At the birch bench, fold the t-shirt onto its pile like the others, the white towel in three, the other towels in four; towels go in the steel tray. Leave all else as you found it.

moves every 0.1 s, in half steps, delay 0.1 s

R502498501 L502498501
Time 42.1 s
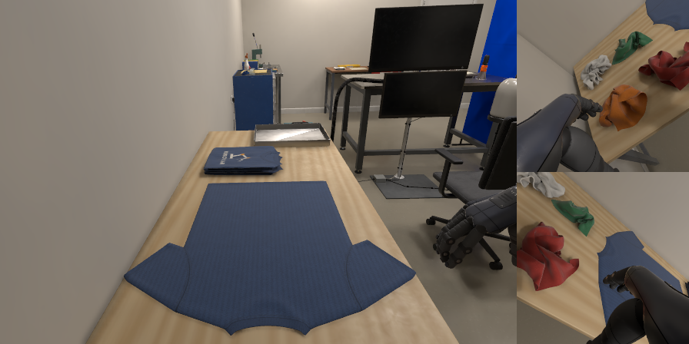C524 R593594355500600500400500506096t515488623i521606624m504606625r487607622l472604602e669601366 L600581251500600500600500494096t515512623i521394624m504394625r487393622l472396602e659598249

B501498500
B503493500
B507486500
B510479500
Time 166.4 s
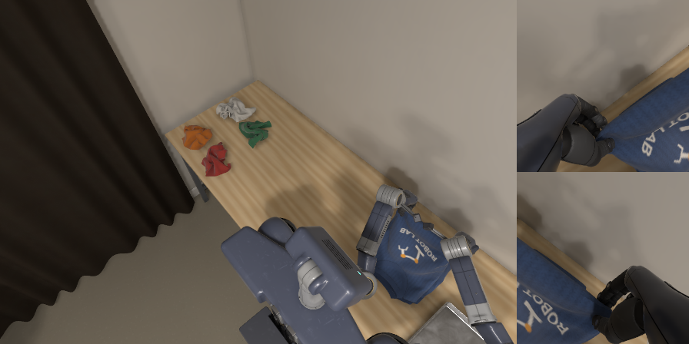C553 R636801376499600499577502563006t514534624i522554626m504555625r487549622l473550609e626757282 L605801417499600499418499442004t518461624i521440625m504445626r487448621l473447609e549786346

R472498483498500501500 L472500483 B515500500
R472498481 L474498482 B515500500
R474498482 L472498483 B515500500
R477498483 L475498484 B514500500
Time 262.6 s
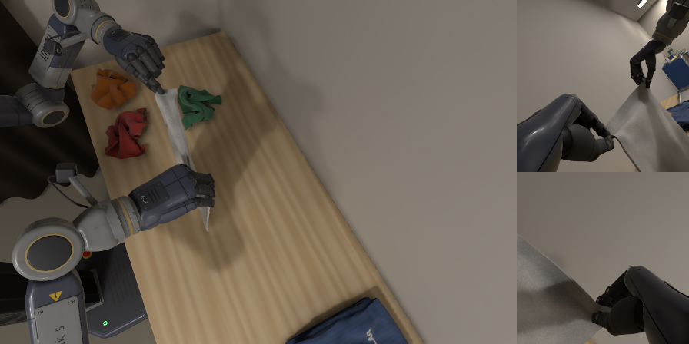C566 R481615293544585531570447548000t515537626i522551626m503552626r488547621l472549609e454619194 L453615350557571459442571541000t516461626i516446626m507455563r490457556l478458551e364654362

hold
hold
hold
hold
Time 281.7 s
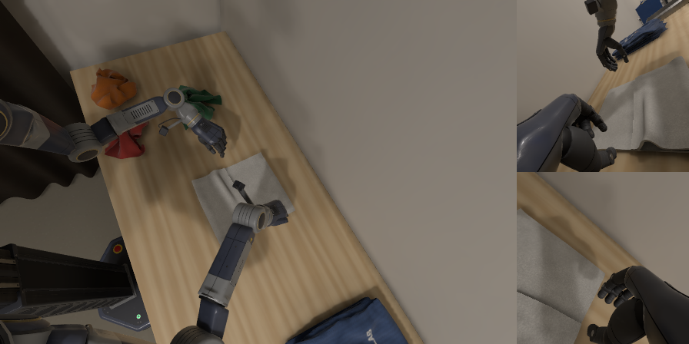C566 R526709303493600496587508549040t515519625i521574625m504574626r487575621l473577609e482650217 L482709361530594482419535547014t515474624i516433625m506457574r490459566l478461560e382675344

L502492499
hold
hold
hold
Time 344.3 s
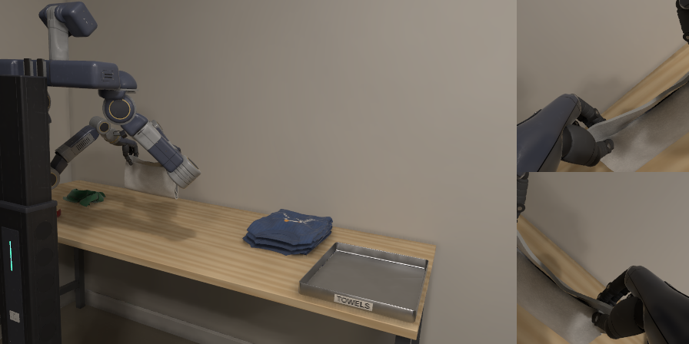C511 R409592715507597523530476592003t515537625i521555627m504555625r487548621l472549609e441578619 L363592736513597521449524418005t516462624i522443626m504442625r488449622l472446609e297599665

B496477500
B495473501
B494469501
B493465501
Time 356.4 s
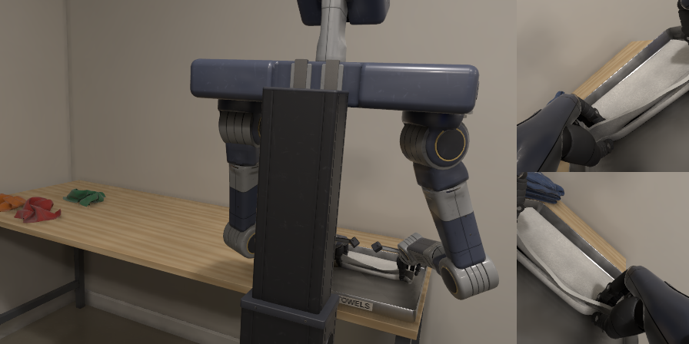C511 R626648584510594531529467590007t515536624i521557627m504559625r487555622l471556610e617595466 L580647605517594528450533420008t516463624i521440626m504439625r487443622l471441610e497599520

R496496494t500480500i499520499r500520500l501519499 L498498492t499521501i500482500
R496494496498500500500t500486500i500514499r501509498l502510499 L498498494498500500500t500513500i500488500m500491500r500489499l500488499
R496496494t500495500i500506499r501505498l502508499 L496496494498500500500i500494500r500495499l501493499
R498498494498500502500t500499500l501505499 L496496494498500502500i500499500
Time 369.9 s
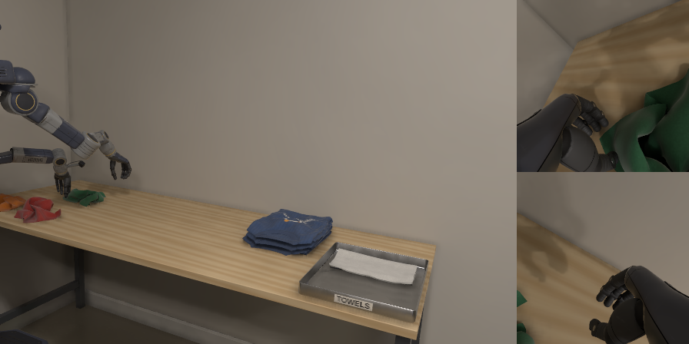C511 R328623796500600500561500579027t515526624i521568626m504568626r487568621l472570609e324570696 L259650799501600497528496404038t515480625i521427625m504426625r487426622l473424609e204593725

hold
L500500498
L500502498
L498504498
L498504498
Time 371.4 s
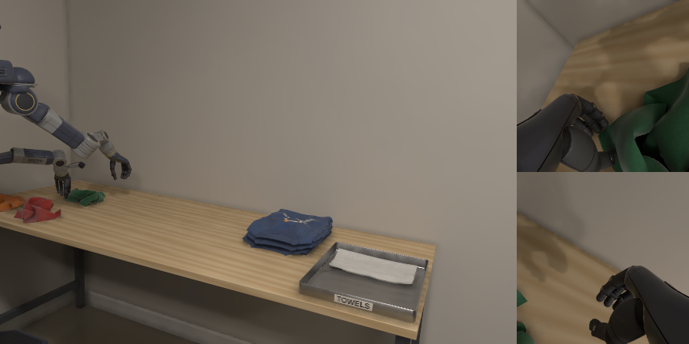C511 R328623796500600500561500579027t515526624i521568626m504568626r487568621l472570609e324570696 L259651799502600497529497404030t515474625i521428626m504430626r487431622l472429609e204593725

L500506490t500495500m500506500r500505500l500505500
L500506490t500495500i500507500m500505500r500505500l500505500
L498506488t500495500i500509499m500506500r500505500l500505500
L498504488t500495500i500509499m500506500r500505500l500505500
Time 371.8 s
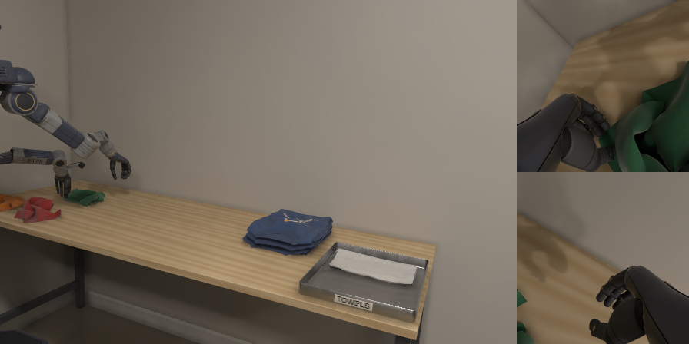C511 R328623796500600500561500579027t515526624i521568626m504568626r487568621l472570609e324570696 L260651798502600498528497404018t515469625i521435626m504437626r487437622l472435609e204593724

L500504490t500495500i500508499m500506500r500505500l500505500
L500504492t500495500i500507500m500506500r500505500l500505500
L500504492t500495500i500506500m500506500r500505500l500505500
L500504492t500494499i500507499m500506499r500505500l500505500
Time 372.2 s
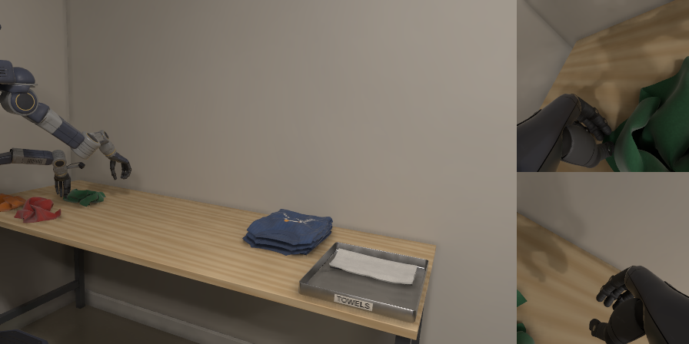C511 R328623796500600500561500579027t515526624i521568626m504568626r487568621l472570609e324570696 L260651796502600497528497404006t515464625i521443626m504444626r487443622l472441609e203593724

L500506490t500493499i500508499m500507499r500505500l500505500
L498506490t500493499i500508499m500507499r500505500l501505500
L498506490t500498499i500503499r500506500l501505500
Lt500494498i499506498m500502499r500505500l500505500
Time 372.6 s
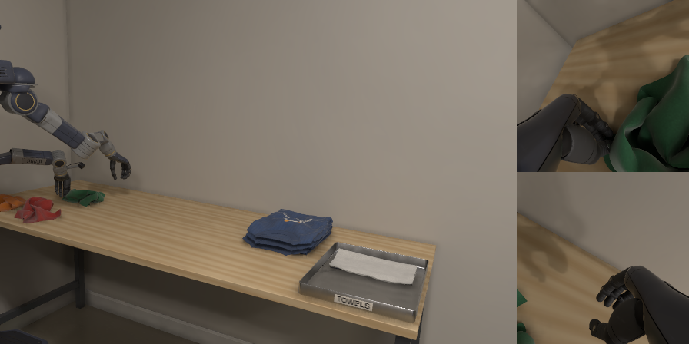C511 R328623796500600500561500579027t515526624i521568626m504568626r487568621l472570609e324570696 L260651795502600497528497404000t515463626i521447626m504449626r487449622l472448609e203594723

L500506492t501488497i499507498m500503498
Lt501483495i499508497m500504498l500502500
L498504496i500505498
hold
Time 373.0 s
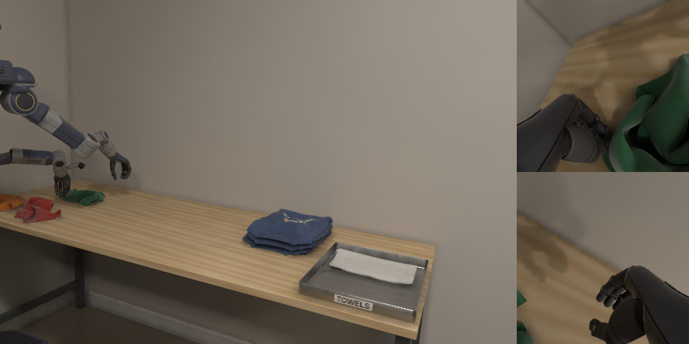C511 R328623796500600500561500579027t515526624i521568626m504568626r487568621l472570609e324570696 L261652795502600497528497404000t514459625i521451625m504449626r487453622l472451609e203594723

hold
Lt502488496
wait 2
L498496496500500502500
L498490496502500502500
L500482498506500502500
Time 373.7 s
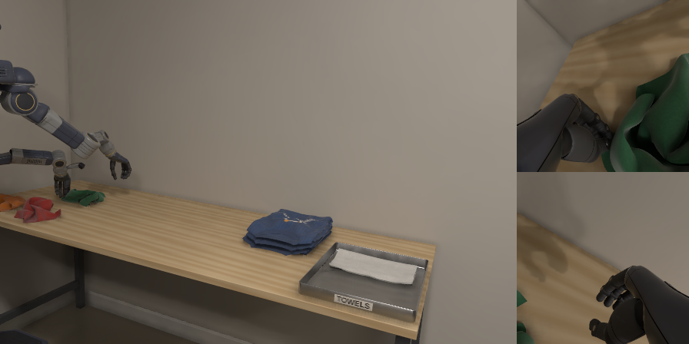C511 R328623796500600500561500579027t515526624i521568626m504568626r487568621l472570609e324570696 L260651795501600497528497404000t514458624i522451625m504449626r487453622l472451609e203594723

L498482498
L498488496
hold
hold
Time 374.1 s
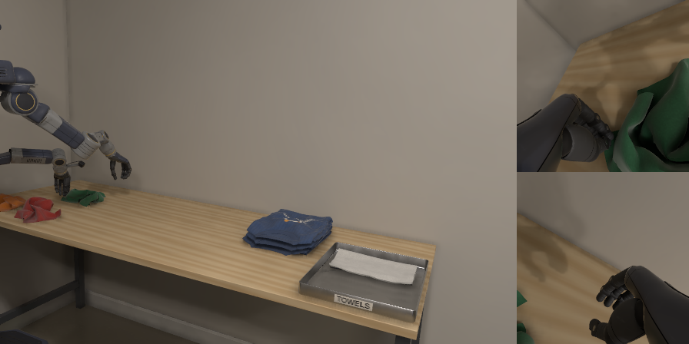C511 R328623796500600500561500579027t515526624i521568626m504568626r487568621l472570609e324570696 L260648795500600499528499404000t513456624i522451625m504451626r487453622l472451609e203594722

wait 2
Lt502496499i499502499m500501499r500496500l500496500
hold
Lt502498499i499501499m500500499r500497500
Lt502498499
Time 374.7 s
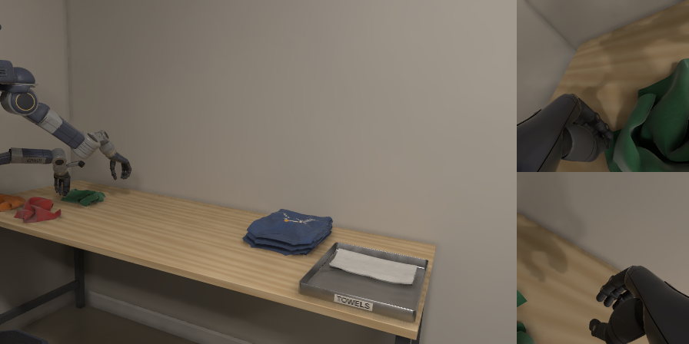C511 R328623796500600500561500579027t515526624i521568626m504568626r487568621l472570609e324570696 L260648795500600499528499404000t513457624i521449626m503450626r487449622l472447609e203594722

L498494498502500500500t502501500i500499500m500498500r500498500l500498500
L496488498t501510501i501490501m500489501r500489501l499493501
L492484498502500500500t501521501i501481501m500485501r500483501l499481501
L492480500t501522500i500479500m501483500r500481500l500483500
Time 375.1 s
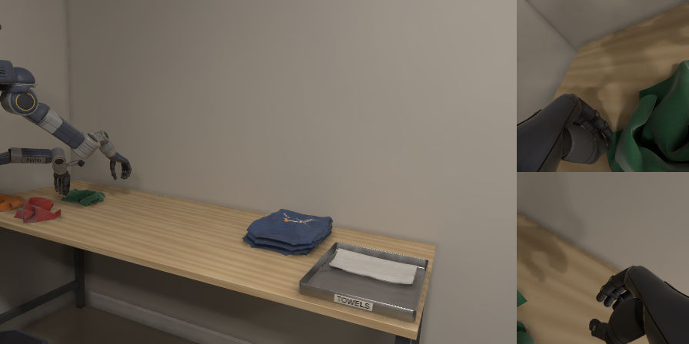C511 R328623796500600500561500579027t515526624i521568626m504568626r487568621l472570609e324570696 L260646795500600500528500404010t514465625i522440626m503441626r487440623l471440610e202594722

L494480500502500500500m501489499r500489499l501488499
L494482500m500490499r500492499l501492499
L494486498502500502500l501494500
Lm500496500
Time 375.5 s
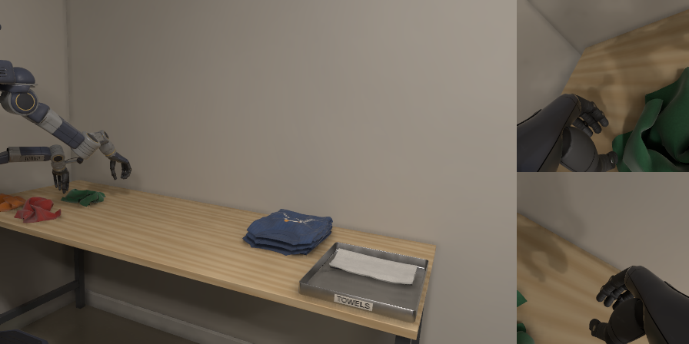C511 R328623796500600500561500579027t515526624i521568626m504568626r487568621l472570609e324570696 L259643795499600502529502404039t515480624i521426626m504427625r487426622l472425609e202595721

hold
hold
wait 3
L502506494500512498500t500496500i500505499m500504500r500504500l500502500
L502514490500524498500t500495500m500505500r500505500l500503500
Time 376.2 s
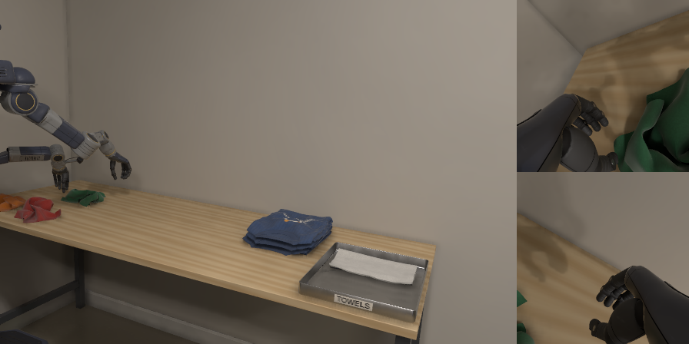C511 R328623796500600500561500579027t515526624i521568626m504568626r487568621l472570609e324570696 L259643795499600502527502404040t515481624i521426626m504426625r487426622l473423610e201595721

L500516488500528500500t500499500i500501500m500499500r500504500l500504500
L502514490500528500500t500496500i500502500m500500499l500504500
L502516492500520500500t500498500i500501500m500502500l500501500
L500518494500510500500m500502500l500501500
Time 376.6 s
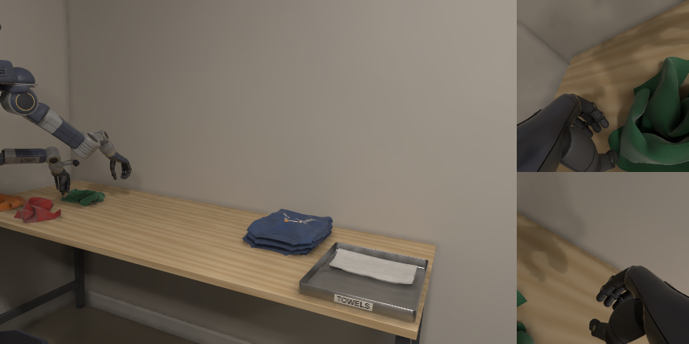C511 R328623796500600500561500579027t515526624i521568626m504568626r487568621l472570609e324570696 L259646793500600502507502400033t515477624i521430625m504428625r487430622l473428610e197597717

L500520496t501494499i500503499m500503500
L498518498t500499500i499500500m500499500
L498510498t500496500i500502500m500501500r500503500l500504500
Lt499503501i500499501r501500500l500500499
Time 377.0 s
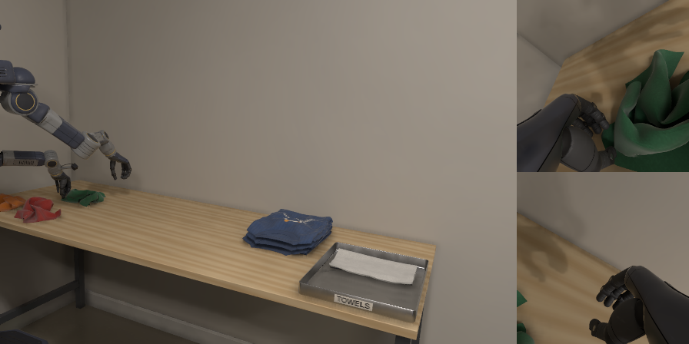C511 R328623796500600500561500579027t515526624i521568626m504568626r487568621l472570609e324570696 L259651792500600501505501400027t515473624i521431625m504430625r487430622l473428610e197597717

Lr500499500
Ll500498500
hold
hold
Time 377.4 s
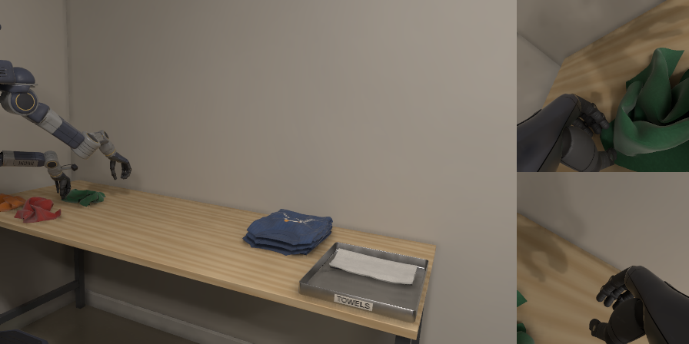C511 R328623796500600500561500579027t515526624i521568626m504568626r487568621l472570609e324570696 L260651792500600502505502400030t515475625i521431626m504431625r487430622l472428609e197597717

L500498500
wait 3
L500500498
L500502498
L498504498
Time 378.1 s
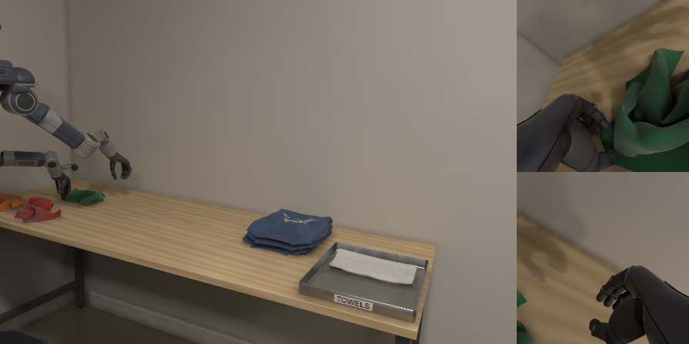C511 R328623796500600500561500579027t515526624i521568626m504568626r487568621l472570609e324570696 L260651792500600501505502400030t515475625i521431626m504431625r487430622l472428609e197597717

L498506498
L498506500
L498508498
Lt501500500
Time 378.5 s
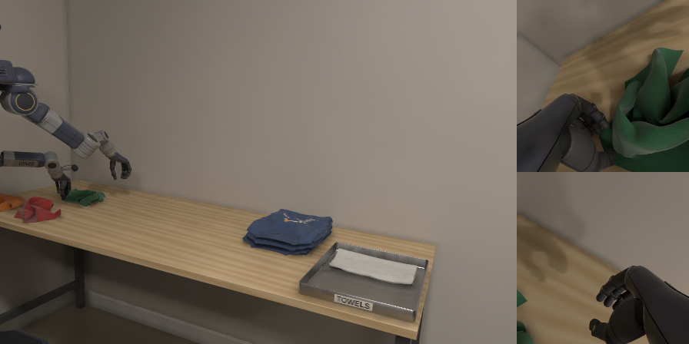C511 R328623796500600500561500579027t515526624i521568626m504568626r487568621l472570609e324570696 L260651793500600502505502400030t514476625i521431626m504431625r487430622l472428609e197597717

L496508498500500500500
hold
hold
Lt501495500i500505500m500503500r500504500l500504500
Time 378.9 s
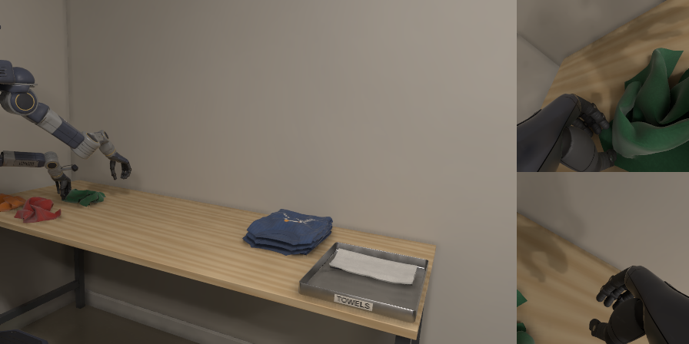C511 R328623796500600500561500579027t515526624i521568626m504568626r487568621l472570609e324570696 L260652793500600502505502400030t514476624i521431626m504431625r487430622l472428609e197597717

L496506496498500500500i500506500m500504500r500505500l500505500
L496506494i500506500m500504500r500505500l500505500
L498508492498500500500t501495500i500506500m500504500r500505500l500506500
L498508490t500495500i500506500m500504500r500505500l500505500
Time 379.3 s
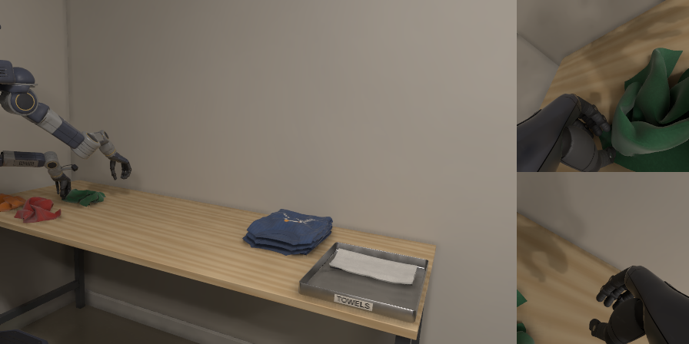C511 R328623796500600500561500579027t515526624i521568626m504568626r487568621l472570609e324570696 L260651792501600501505501400021t515472624i521437626m504435625r487435622l472434609e197597717

L496508490i500507499m500504500r500505500l500506500
L496508490t500495500i500507499m500504500r500505500l500506500
L496508490t500495500i500507500m500504501r500505500l500506500
L496508490t500495500i500505500m500504500r500505500l500506500
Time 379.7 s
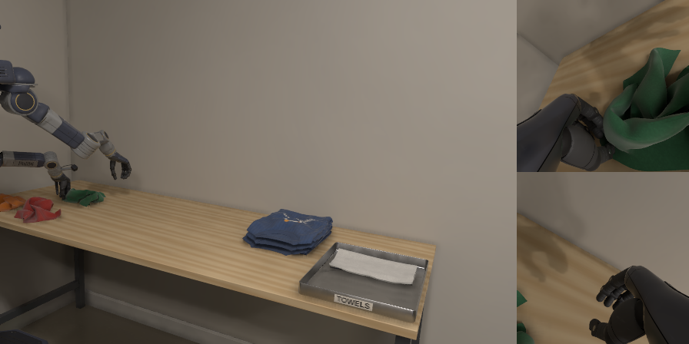C511 R328623796500600500561500579027t515526624i521568626m504568626r487568621l472570609e324570696 L260652791501600501505501400010t515467625i521444626m504440625r487442622l472442610e197597717

L496508490t500495500i500506500m500505500r500505500l500506500
L496508488t500494500i500507499m500506500r500505500l500506500
Lt500494500i500503499m500505500r500506500l501506500
Lt500492499m500506499r500506500
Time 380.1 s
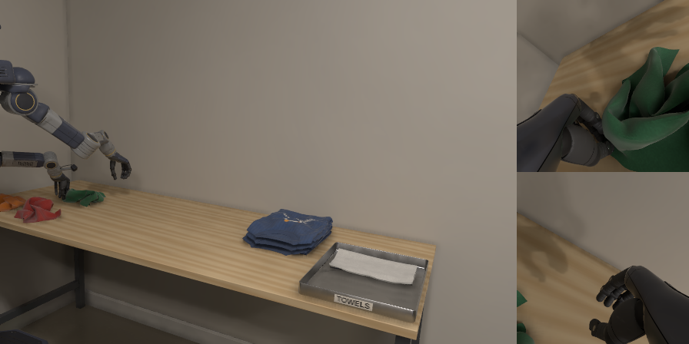C511 R328623796500600500561500579027t515526624i521568626m504568626r487568621l472570609e324570696 L260651790501600501505501400003t515464626i522446627m504445626r487448622l472449610e196597716

L496510492t500496499i499501499m500506499r500505500
Li499501499m500506500
Lm500504500
L496510494t501490498i500507498m500502499
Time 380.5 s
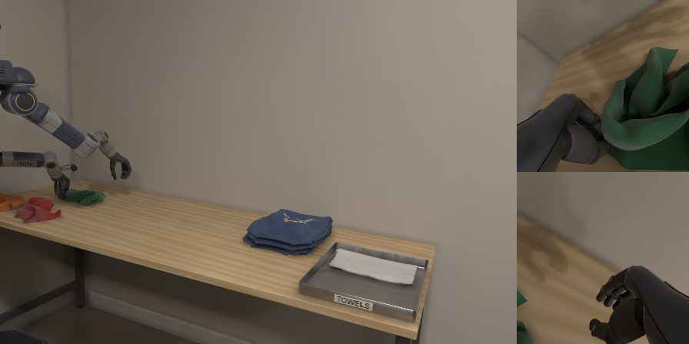C511 R328623796500600500561500579027t515526624i521568626m504568626r487568621l472570609e324570696 L260651790501600501504501400002t514465626i521448626m504449627r487453622l473451610e196597716

L496510494t501484496i500509497m500502498
Lt502482494i499510496m501503497
L496508494
hold
Lt502485495m500503499
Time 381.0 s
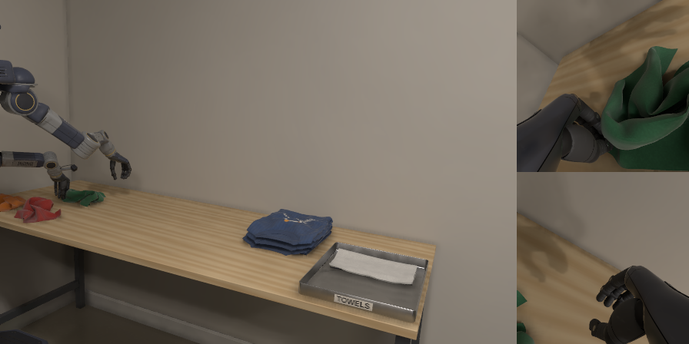C511 R328623796500600500561500579027t515526624i521568626m504568626r487568621l472570609e324570696 L260651790501600501504501400000t514461625i521447626m504449625r487453622l473451610e196597716

hold
hold
L494496498498504502500
L492486498498510502500
L490482500500514502500
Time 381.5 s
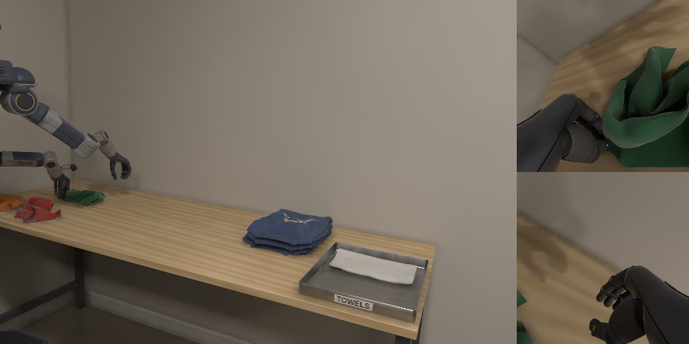C511 R328623796500600500561500579027t515526624i521568626m504568626r487568621l472570609e324570696 L260650790500600500501500400000t515460625i521448626m504449625r487453622l473451610e196598716

L492480502500516502500
L492482502500520500500
L490486502500524500500
L490488502500526500500
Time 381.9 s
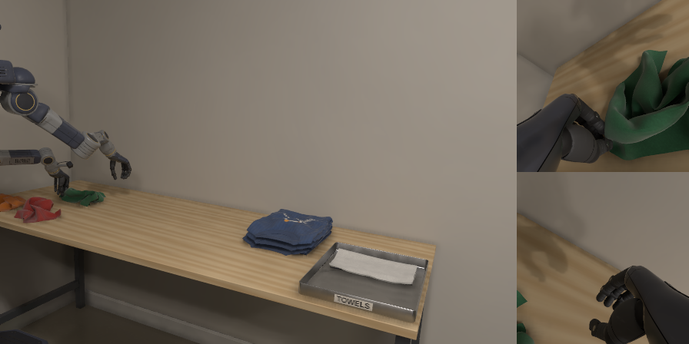C511 R328623796500600500561500579027t515526624i521568626m504568626r487568621l472570609e324570696 L258647790499600500486500401000t515460625i521448626m504449625r487453622l473451610e193598714

L492488504500526498500
L490490502500524500500
L490488502500524500500
L492488502500526500500
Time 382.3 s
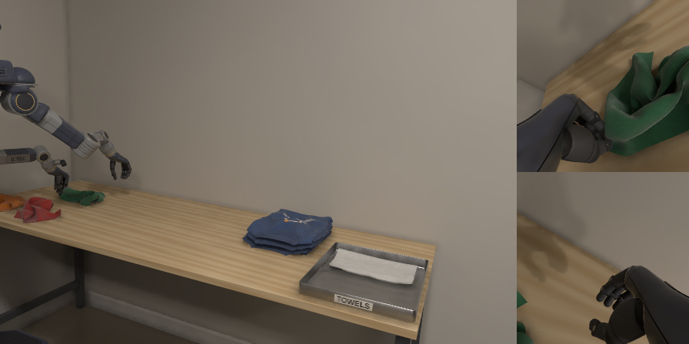C511 R328623796500600500561500579027t515526624i521568626m504568626r487568621l472570609e324570696 L256644791499600500467500406000t515460625i521448626m504449625r487453622l473451610e191599712

L490490502500526500500
L490488502500524498500
L492488502500522498500
L494494500500514500500
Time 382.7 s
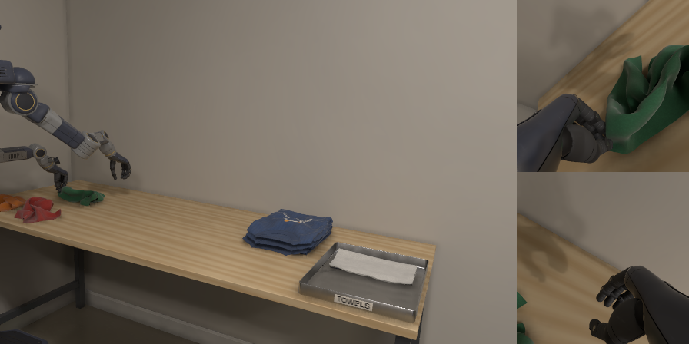C511 R328623796500600500561500579027t515526624i521568626m504568626r487568621l472570609e324570696 L255642792500600500450500413000t515460625i521448626m504449625r487453622l473451610e189599711

hold
hold
L500498498
R496500500t500498501i500501500m500501500r500501500l500501500
R474512509500502500500t500498501
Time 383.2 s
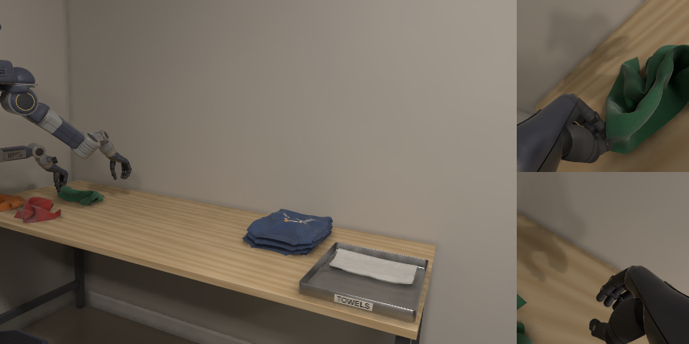C511 R328624796500600500561500579027t515526624i521568626m504568626r487568621l472570609e324570697 L254642792500600500449500414000t515460625i521448626m504449625r487453622l473451610e189599712

R451524520500506500500t500499500
R439528526502506500500
R437528526502506500500e459490539
R441530524500508500500 L498500498500502500500
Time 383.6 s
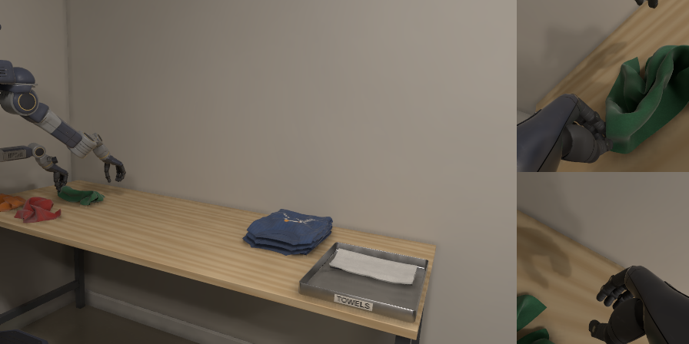C511 R316630801500600500564500577029t515525624i521569626m504569626r487569622l472571609e316569704 L254642792500600500449500414000t515460625i521448626m504449625r487453622l473451610e189599712

R445530522500508500500
R451532518
R458530515502502500500
R468532513
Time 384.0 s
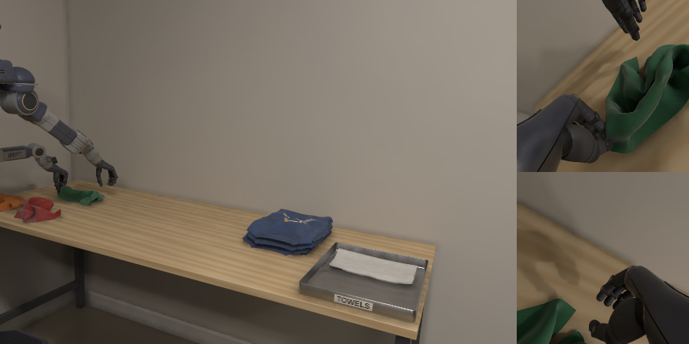C511 R305637806500600500567500574029t515525624i521569626m504569626r487569622l472571609e306568711 L254642792500600500448499415000t515460625i521448626m504449625r487453622l473451610e189599712

R474532511 L500498498
R480532507
R484530503
R490526502
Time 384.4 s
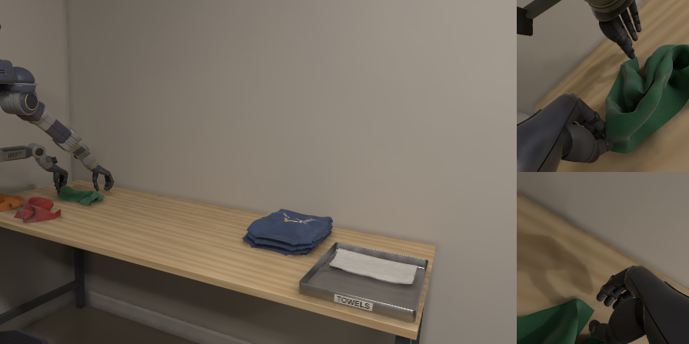C511 R301645808500600500567500574029t515525624i521569626m504569626r487569622l472571609e297566715 L254642792500600500448499415000t515460625i521448626m504449625r487453622l473451610e189599712

R494524500
R496522496
R496518494
R498510494
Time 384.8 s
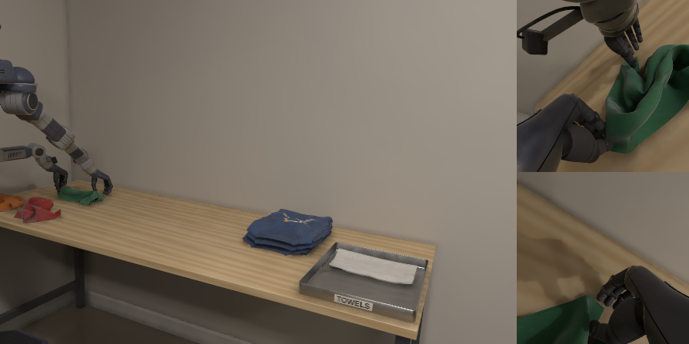C511 R300650809500600500567500574029t515525624i521569626m504569626r487569622l472571609e289565717 L254642792500600500448499415000t515460625i521448626m504449625r487453622l473451610e189599712

hold
hold
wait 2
R500498494
R500500492
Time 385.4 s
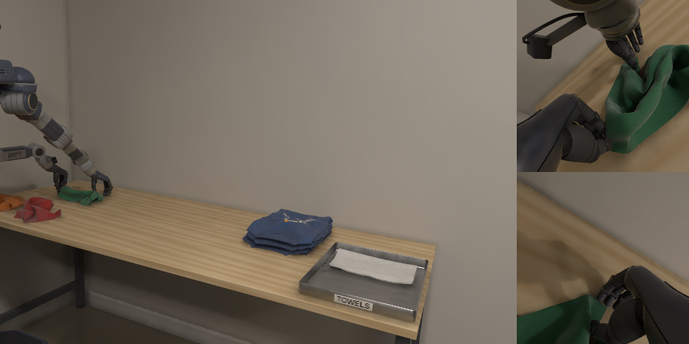C511 R300651809500600501567500574029t515525624i521569626m504569626r487569622l472571609e288564717 L254642792500600500448499415000t515460625i521448626m504449625r487453622l473451610e189599712

hold
hold
hold
R500498496 L500498498
R500498498e504506500 Le502508506
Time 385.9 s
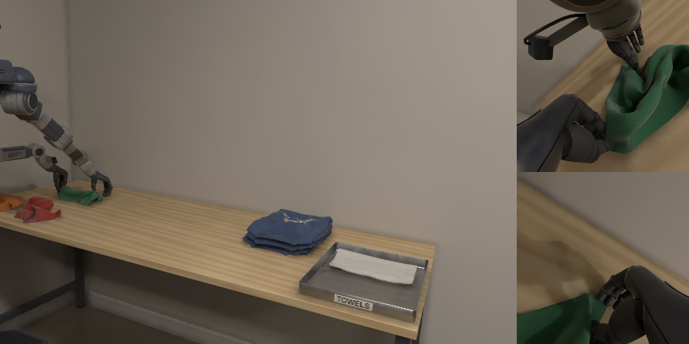C511 R300651808500600501567500574029t515525624i521569626m504569626r487569622l472571609e288565717 L254642792500600500448499415000t515460625i521448626m504449625r487453622l473451610e189599712

Re524522495 L500496498e502516508
Re536532491 Le502524508
Re536536489 Le502528510
R500496496e532538491 Le504532512
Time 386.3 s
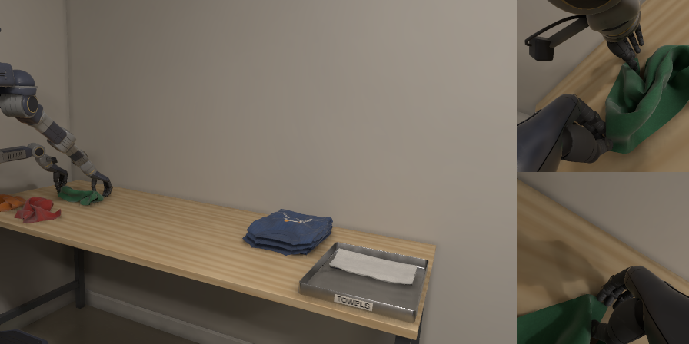C511 R300651809500600501567499574029t515525624i521569626m504569626r487569622l472571609e295571715 L254642792500600500448499415000t515460625i521448626m504449625r487453622l473451610e189604712

Re528538493 Le504536512
Re524536495 Le506536514
Re518532497 Le506532514
R500498498e514526500 L500500498e504528512
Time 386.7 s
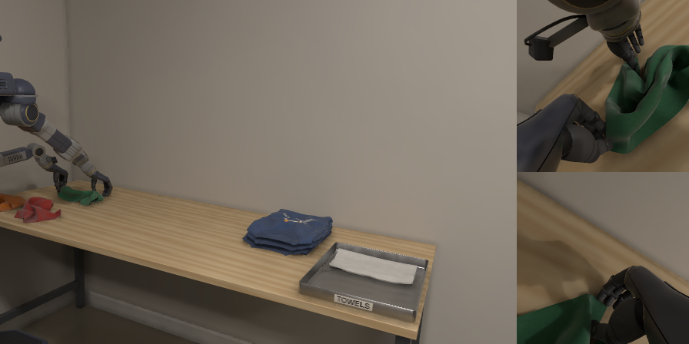C511 R300651809500600501567499574029t515525624i521569626m504569626r487569622l472571609e301580714 L254642792500600500448500415000t515460625i521448626m504449625r487453622l473451610e190611714

Re510520500 Le504522512
Re504514500 Le504516510
L500498498
hold
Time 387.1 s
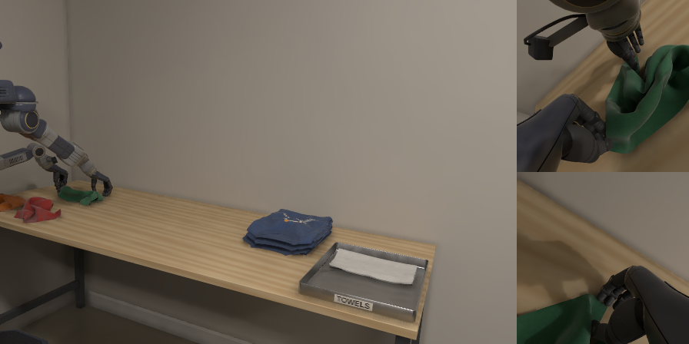C511 R300651809500600501567500574029t515525624i521569626m504569626r487569622l472571609e303583713 L254642792500600500448500415000t515460625i521448626m504449625r487453622l473451610e190615716

hold
hold
R500500496
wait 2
R498500496502500496500
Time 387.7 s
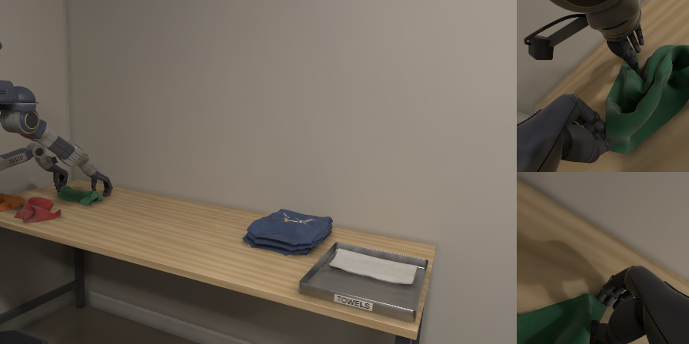C511 R300651808500600501567500574029t515525624i521569626m504569626r487569622l472571609e303583713 L254642792500600500448499415000t515460625i521448626m504449625r487453622l473451610e190615716

R498500496504500496500
hold
hold
hold
